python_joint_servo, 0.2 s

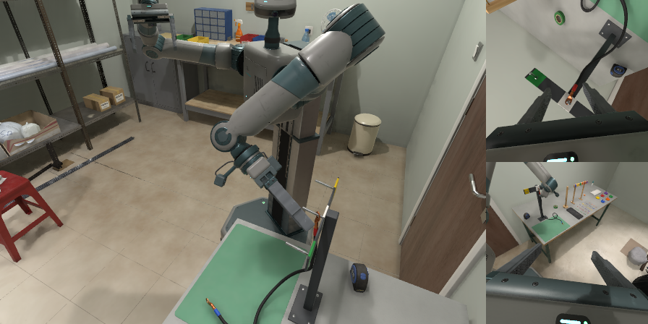R joints 92 34 -38 111 -71 89 8, 505 -55 568, 15 74 -66, 98 -20 -1, 128. L joints -21 131 -6 115 -98 96 -161, 373 702 345, -35 77 -53, -39 -64 -66, 81. Torso joints 729. Camera 691 1040 815, -36 -74 -57, -90 44 1
right.servo_j([1.613, 0.598, -0.668, 1.936, -1.233, 1.556, 0.140])
right.gripper.move(0.128)
left.servo_j([-0.363, 2.293, -0.113, 2.010, -1.713, 1.669, -2.818])
left.gripper.move(0.081)
torso.move(0.729)

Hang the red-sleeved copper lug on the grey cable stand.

right.servo_j([1.613, 0.599, -0.667, 1.936, -1.233, 1.556, 0.139])
left.servo_j([-0.401, 2.346, -0.035, 2.012, -1.646, 1.696, -2.792])
left.gripper.move(0.088)
